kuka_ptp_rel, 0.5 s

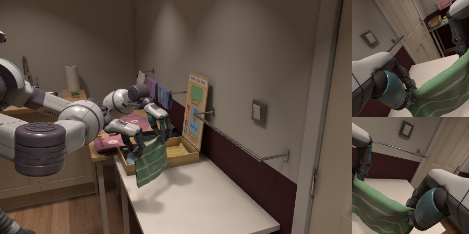R joints 108 41 -95 127 31 -100 116, 683 -91 1029, 31 3 -95, 84 -48 26, 0, tips 22 44 153, 30 62 155, 5 61 155. L joints 71 32 -37 101 61 -66 -2, 792 44 1030, 16 -23 -96, -66 70 -27, 0, tips 21 -50 153, 33 -64 154, 4 -63 155. Torso joints 476. Base. Camera 693 -1215 1543, 12 94 -31, 99 -13 -1

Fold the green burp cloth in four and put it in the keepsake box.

R: PTP_REL {A1 -0.40, A2 -0.56, A3 -0.05, A4 -0.03, A5 -0.31, A6 -0.85, A7 0.70}
L: PTP_REL {A1 -0.30, A2 0.22, A3 0.13, A4 -0.08, A5 0.60, A6 0.34, A7 -0.93}
